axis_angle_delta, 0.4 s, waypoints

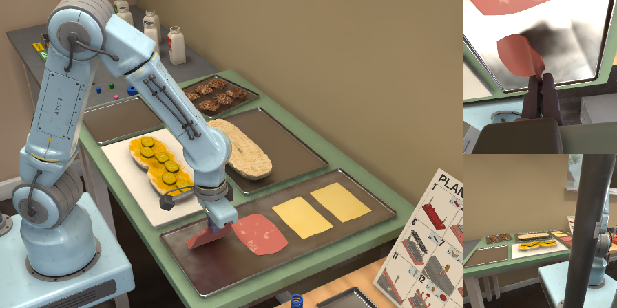R 345 -194 965, 1 2 -100, -1 -100 -2, 4. Base. Camera -65 -1098 1787, 38 75 -55, 88 -48 -4

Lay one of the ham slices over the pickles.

position: 0.0 4.7 7.2; gripper: 0.6
base: 0.0 0.0 0.0
